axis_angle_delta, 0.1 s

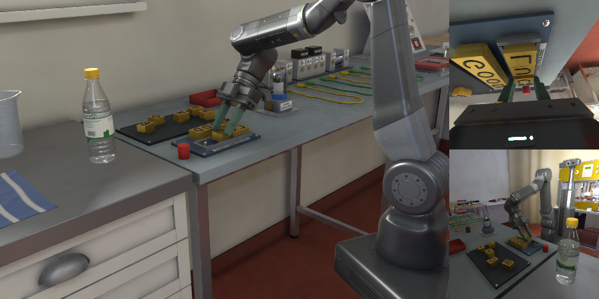R 427 309 903, -24 59 -77, -93 -37 1, 39. Base. Camera -614 684 1274, 88 -32 -36, -35 -94 -3

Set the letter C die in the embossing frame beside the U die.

position: 0.0 -0.1 -0.4; rotation: 0.75 -0.58 0.30 0.1; gripper: 0.0
